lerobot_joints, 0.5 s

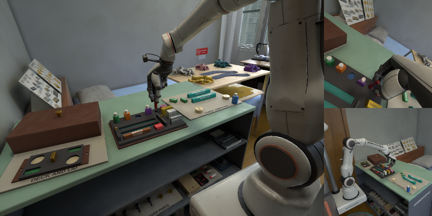R joints -3 9 107 -5 38 -7, 646 71 91, -10 9 -99, 99 0 -10, 7, tips 21 52 176, 34 80 178, 9 80 177, -14 59 84, -30 58 76. Torso joints 413. Base. Camera -72 372 419, 81 -38 -44, -44 -90 -5
{"j1.pos": -3.2, "j2.pos": 9.0, "j3.pos": 107.1, "j4.pos": -5.4, "j5.pos": 37.9, "j6.pos": -7.4, "grip.pos": 5, "thumb_x.pos": 21.4, "thumb_y.pos": 51.6, "thumb_z.pos": 176.1, "index_x.pos": 33.7, "index_y.pos": 80.1, "index_z.pos": 178.1, "middle_x.pos": 9.3, "middle_y.pos": 79.7, "middle_z.pos": 177.3, "ring_x.pos": -14.2, "ring_y.pos": 59.0, "ring_z.pos": 84.3, "little_x.pos": -30.4, "little_y.pos": 57.8, "little_z.pos": 76.2, "t1.pos": 413.3, "forward.pos": 0.0, "left.pos": 0.0, "turn_left.pos": 0.0}

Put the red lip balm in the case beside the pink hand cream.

{"j1.pos": -3.1, "j2.pos": 9.8, "j3.pos": 108.0, "j4.pos": -3.9, "j5.pos": 36.3, "j6.pos": -7.7, "grip.pos": 0, "thumb_x.pos": 21.5, "thumb_y.pos": 55.5, "thumb_z.pos": 174.8, "index_x.pos": 33.0, "index_y.pos": 77.4, "index_z.pos": 177.2, "middle_x.pos": 9.2, "middle_y.pos": 78.7, "middle_z.pos": 176.9, "ring_x.pos": -14.4, "ring_y.pos": 59.1, "ring_z.pos": 84.2, "little_x.pos": -29.6, "little_y.pos": 57.8, "little_z.pos": 75.9, "t1.pos": 413.3, "forward.pos": 0.0, "left.pos": 0.1, "turn_left.pos": 0.0}
